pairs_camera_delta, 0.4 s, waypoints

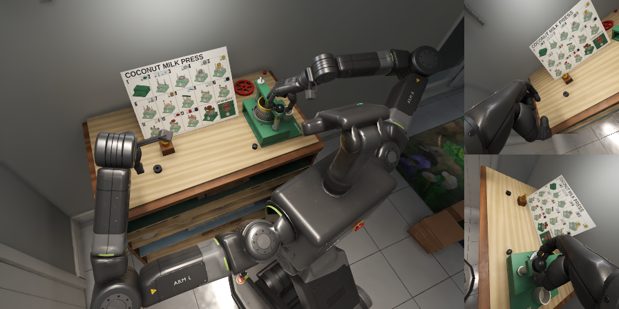R 179 -174 1037, -1 56 83, -95 -28 17, 36, tips 15 22 124, 24 72 125, 7 72 125, -10 40 62, -21 39 57. L -259 16 774, -1 56 83, 41 76 -51, 21, tips 17 -22 107, 17 -72 108, 6 -43 74, -10 -40 66, -22 -39 60. Base. Camera 977, 1 -55 -83

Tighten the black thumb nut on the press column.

R: position x=+0 y=-1 z=+2 rotation rx=+0.8 ry=-24.2 rz=-36.3 grip=-1 thumb thumb_x=+1 thumb_y=+0 thumb_z=+0 index index_x=+0 index_y=+0 index_z=+0 middle middle_x=+0 middle_y=+0 middle_z=+0 ring ring_x=+0 ring_y=+0 ring_z=+3 little little_x=+0 little_y=+0 little_z=+3 | L: position x=+0 y=+0 z=+1 rotation rx=-0.1 ry=+0.0 rz=+0.0 grip=+1 thumb thumb_x=+0 thumb_y=+0 thumb_z=+0 index index_x=+0 index_y=+0 index_z=+0 middle middle_x=+0 middle_y=+0 middle_z=+0 ring ring_x=+0 ring_y=+0 ring_z=+0 little little_x=+0 little_y=+0 little_z=+0 | base forward=+0 left=+0 turn_left=+0.0
